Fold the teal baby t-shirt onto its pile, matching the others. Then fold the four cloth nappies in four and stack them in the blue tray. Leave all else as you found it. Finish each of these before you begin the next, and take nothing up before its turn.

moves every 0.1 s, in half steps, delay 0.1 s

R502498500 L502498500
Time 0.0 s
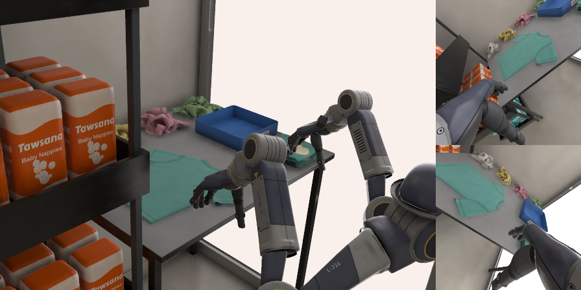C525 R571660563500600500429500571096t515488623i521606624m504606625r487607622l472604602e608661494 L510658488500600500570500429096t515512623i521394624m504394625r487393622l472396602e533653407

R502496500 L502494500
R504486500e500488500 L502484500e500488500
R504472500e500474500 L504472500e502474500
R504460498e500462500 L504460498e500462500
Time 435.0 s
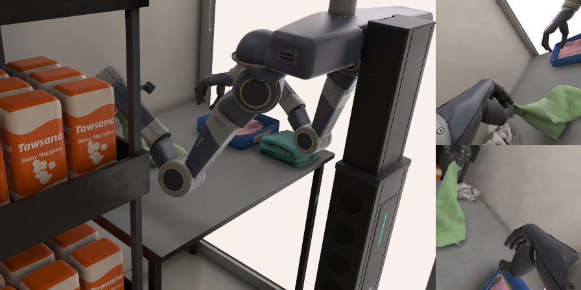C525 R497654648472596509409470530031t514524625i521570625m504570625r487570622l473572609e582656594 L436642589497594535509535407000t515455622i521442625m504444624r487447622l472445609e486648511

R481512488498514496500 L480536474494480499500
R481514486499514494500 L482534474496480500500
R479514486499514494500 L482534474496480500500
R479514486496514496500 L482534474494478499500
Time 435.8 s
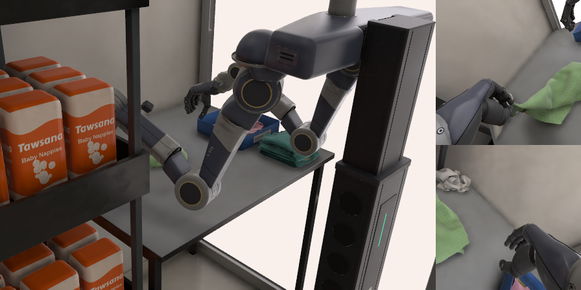C525 R489661642482598511416479550031t514524625i521570625m504570625r487570622l473572609e578656591 L427657578489596526537528412000t515455621i521442625m504444624r487447622l472445609e496654507

R502498500500500500500 L502498498
hold
R500498496498502500500t501497500i500503500m500504500r500503500l500504500
R496500478497506494500
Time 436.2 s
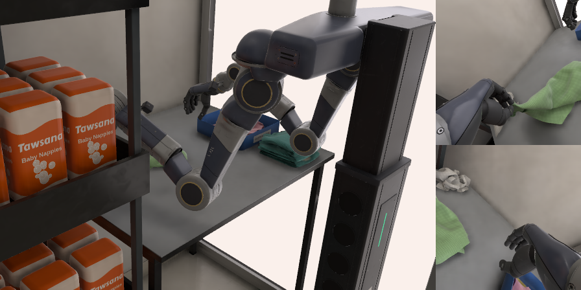C525 R488661642482598511416479550031t514524625i521570625m504570625r487571622l473572609e578656591 L426657578489596526538528412000t515455621i521442625m504444624r487447622l472445609e497654507

R492502459493512489500
R491502453493514489500t500495500i500504500m500504500r500504500l500504500
R491504453491514489500t500496500m500503500
R488506457491516487500t500494500i500506500m500506500r500506500l500506500
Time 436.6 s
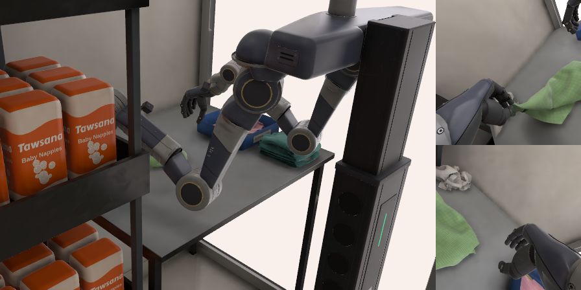C525 R487661633490599507419488558041t515519625i521574625m504575625r487575622l472577610e575655590 L426657578489596526538528412000t515455621i521442625m504444624r487447622l472445609e497654507

R488508459491516487500t500497500i500503500m500503500r500503500l500503500
R486510462491514489500t500494500i500506500m500506500r500506500l500506500
R485512464489514489500t500497500i500503500m500502500r500503500l500502500
R485512468489514489500t500493500i500507500m500507500r500507500l500506500
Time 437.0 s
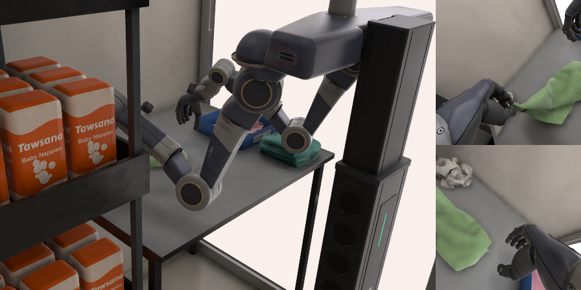C525 R484664624500600501426499568052t515514625i521580626m504581625r487581622l472584610e570653589 L426657578489596526538528412000t515455621i521442625m504444624r487447622l472445609e497654507

R483512470489514491500t500497500i500503500m500503500r500503500l500502500
R482514476489514491500t500492500i500507500m500507500r500507500l501504499
R480518480489516491500t500496500i500503500m500503500r500503500l500503499
R480524480489516491500t500492500i500507500m500507500r500508500l500508498
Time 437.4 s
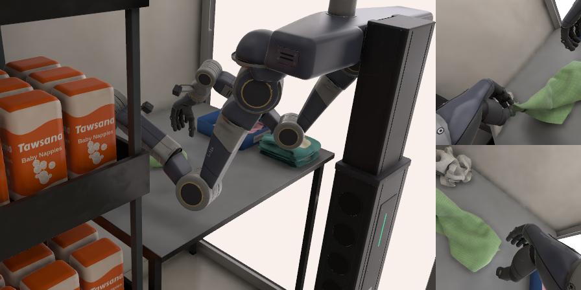C525 R480667618507599492435511575065t515507625i521587626m504587625r487587622l473588609e563649589 L426657578489596526538528412000t515455621i521442625m504444624r487447622l472445609e497654507

R482528480489514491500t500496500i500504500m500504500r500504500l500505499
R484532482489514493500t500493500i500507500m500508500r500507500l500506498
R485534486489514493500i500505500 L504498500
R491530491
